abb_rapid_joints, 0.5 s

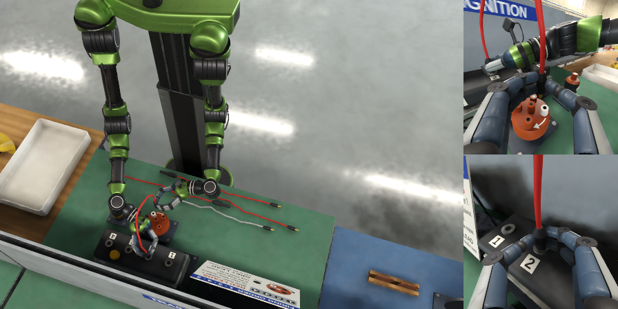R joints -21 19 57 78 -54 10, 664 126 171, 76 52 -38, 57 -82 0, 14, tips 0 -17 144, 12 16 146, -12 14 146. L joints 16 -15 92 83 -94 -11, 460 95 203, 76 -64 -11, -65 -76 -3, 9, tips 0 15 144, 12 -12 146, -12 -11 146. Torso joints 823. Base. Camera 1087 631 1852, -50 -16 -85, -31 95 0
T_ROB_R: MoveAbsJ [-20.8,19.2,57.5,78.3,-53.9,10.5], vmax, fine, tool0;
T_ROB_R: g_MoveTo 14.3;
T_ROB_R: Set_thumb [0.0,-16.6,143.9];
T_ROB_R: Set_index [11.5,15.5,146.0];
T_ROB_R: Set_middle [-11.5,14.2,145.7];
T_ROB_L: MoveAbsJ [15.5,-15.2,92.1,83.1,-94.3,-11.1], vmax, fine, tool0;
T_ROB_L: g_MoveTo 9.0;
T_ROB_L: Set_thumb [0.0,14.6,144.3];
T_ROB_L: Set_index [11.5,-11.7,146.0];
T_ROB_L: Set_middle [-11.5,-11.3,146.1];
Set_torso [823.5];
Set_base [0.0,0.0,0.0];

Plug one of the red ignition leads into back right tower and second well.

T_ROB_R: MoveAbsJ [-20.8,19.0,57.9,78.0,-53.8,10.9], vmax, fine, tool0;
T_ROB_R: g_MoveTo 21.7;
T_ROB_R: Set_thumb [0.0,-20.7,144.4];
T_ROB_R: Set_index [11.5,20.1,146.4];
T_ROB_R: Set_middle [-11.5,18.7,146.1];
T_ROB_L: MoveAbsJ [15.6,-15.3,92.1,83.1,-94.4,-11.2], vmax, fine, tool0;
T_ROB_L: g_MoveTo 0.0;
T_ROB_L: Set_thumb [0.0,-2.0,136.9];
T_ROB_L: Set_index [11.5,3.3,139.8];
T_ROB_L: Set_middle [-11.5,3.6,139.9];
Set_base [-0.2,0.1,0.0];
